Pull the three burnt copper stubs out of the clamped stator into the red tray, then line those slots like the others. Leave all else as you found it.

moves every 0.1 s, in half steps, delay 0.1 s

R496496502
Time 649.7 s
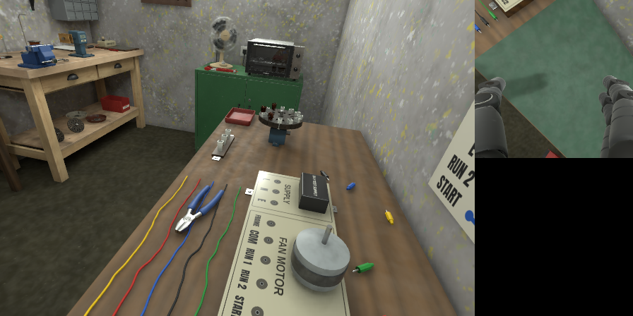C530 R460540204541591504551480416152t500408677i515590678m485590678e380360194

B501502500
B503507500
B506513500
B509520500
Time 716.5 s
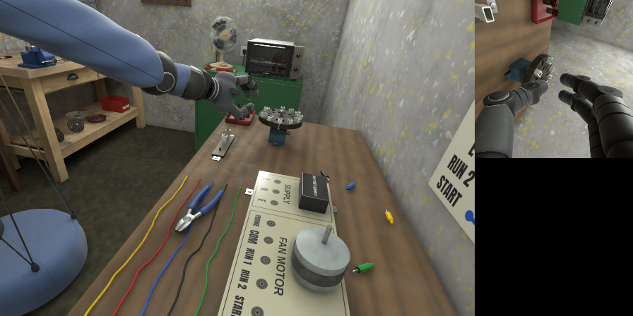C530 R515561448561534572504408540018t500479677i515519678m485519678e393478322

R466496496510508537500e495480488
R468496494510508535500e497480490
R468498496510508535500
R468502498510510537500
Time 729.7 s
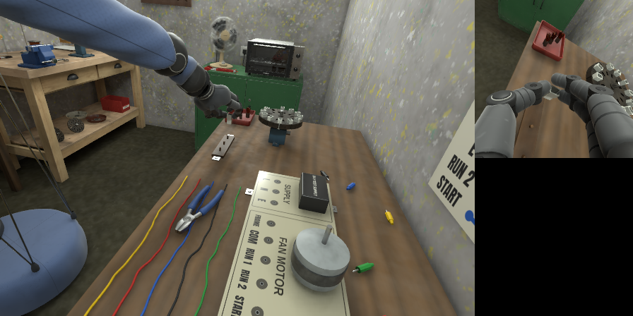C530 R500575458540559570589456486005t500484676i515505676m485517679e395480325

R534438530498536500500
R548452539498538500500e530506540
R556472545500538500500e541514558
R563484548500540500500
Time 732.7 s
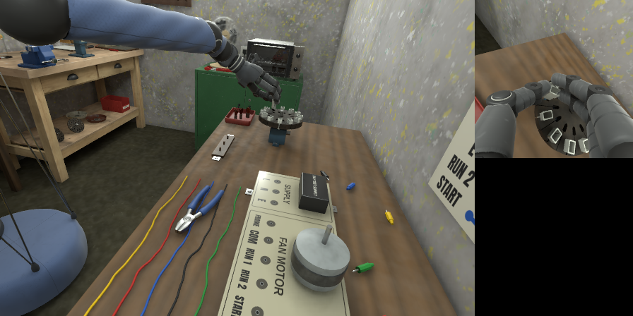C530 R542568483579560514546457422005t500484676i515505676m485517679e412505374

R494504502500500496500
R496504502
R496506502
R498506500
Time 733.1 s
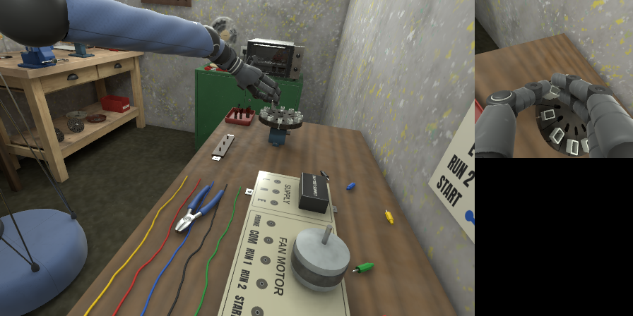C530 R541569483580558514545456422005t500484676i515505676m485517679e412505373

R498506500
R498506502
R496506502
R496506502
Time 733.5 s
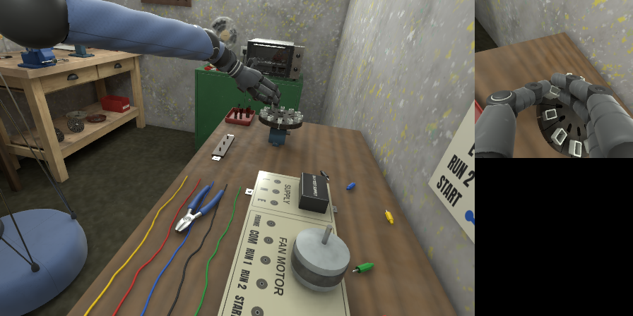C530 R541571483580558514545456422005t500484676i515505676m485517679e411506374

R498506502
R498502502
hold
hold
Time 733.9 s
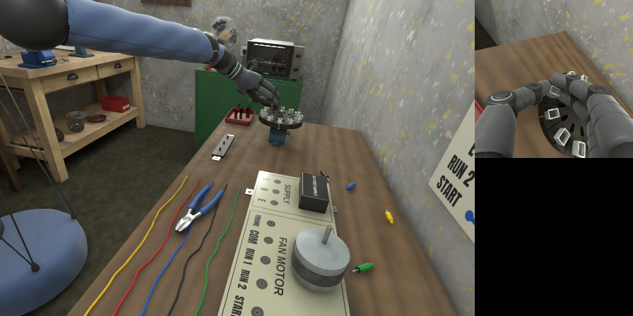C530 R541573483580558514545456422005t500484676i515505676m485517679e411507374

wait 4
Rt500505498m500490496
hold
hold
R496498502t500503499m500495498
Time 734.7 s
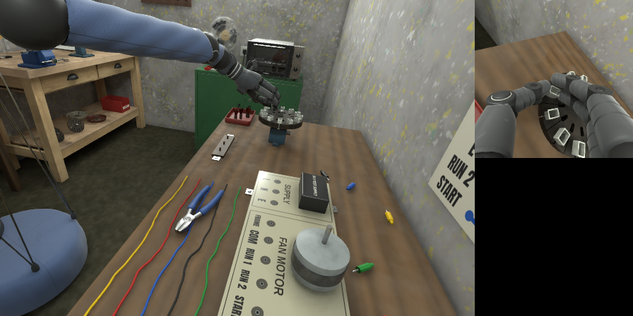C530 R541573483580558514545456422005t500483676i515505676m485517678e411507374

R496500502t500501500m500500501e504498506
Rt500499500i500502500m500502500
R498496502t500497500i500503500m500502500
R498484502t500496500i500505500m500503499
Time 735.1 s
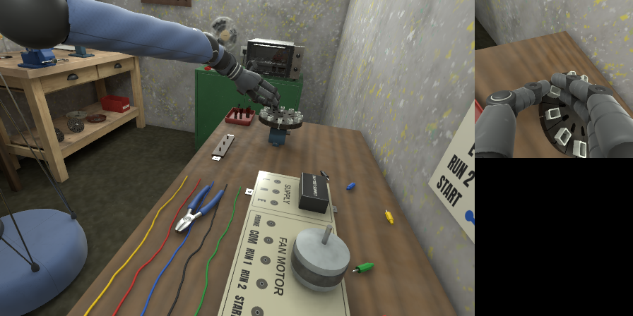C530 R541573483580558514545456422007t500483677i515505676m485519679e412506374

R496466500t500492500i500513501m500507499
R492444498500506500500t500485500i500523502m500514500
R480432497500512500500t500478500i500527502m500520500
R454432491500522500500t500478500i500527501m500521500e484528499
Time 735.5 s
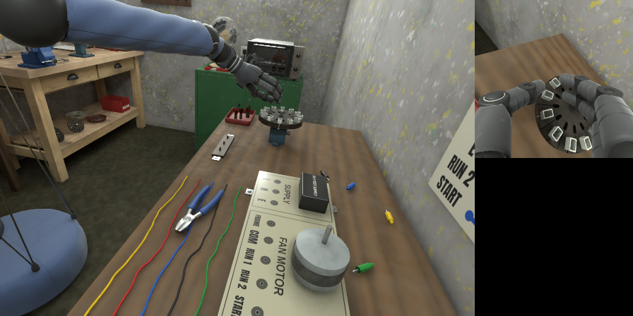C530 R540566482581558512543457421033t500471677i515522677m485529678e412505373

R431440484500530498500t500486500m500513500e466562502
R417458479500532498500i500510500e458572504
R417472475500532500500e462562506
R427482478498528500500i500502500e474540505
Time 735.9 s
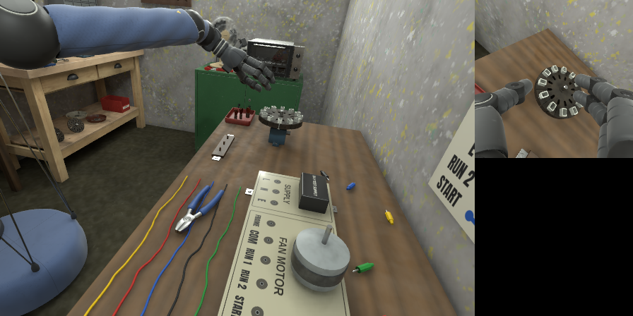C530 R527555479582557497527457414069t500453677i515544678m485545679e406515372

R437486485498524498500
R451490489498518498500
R464490492498512500500
R480494495
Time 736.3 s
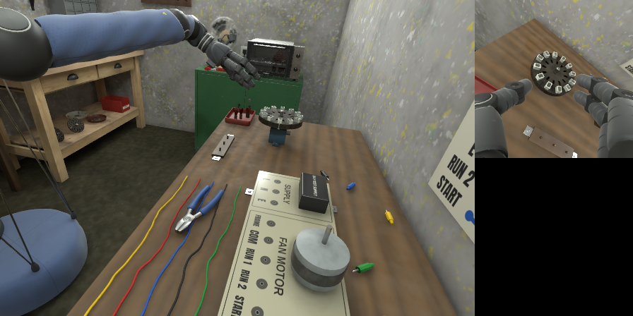C530 R515553475581557485514457411070t500453677i515545678m485545679e401521371

R490496499
hold
hold
hold
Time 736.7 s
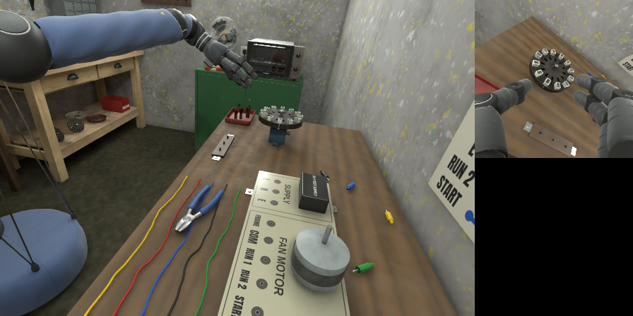C530 R513552474580557483513456411070t500453677i515545678m485545679e401522372

hold
hold
hold
hold
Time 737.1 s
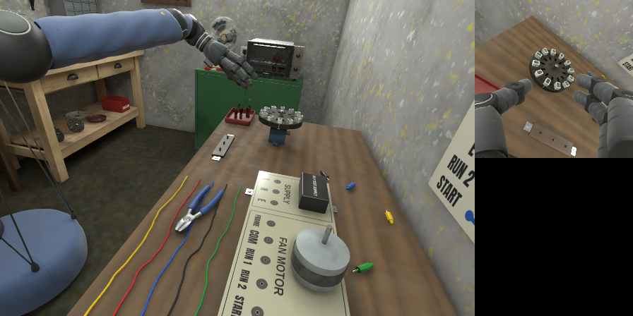C530 R513552474580557483513456411070t500453677i515545678m485545679e401522372

hold
hold
hold
hold
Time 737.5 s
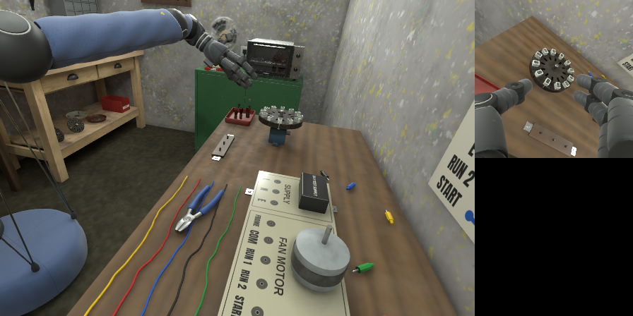C530 R513552474580557483513456411070t500453677i515545678m485545679e401522372

done
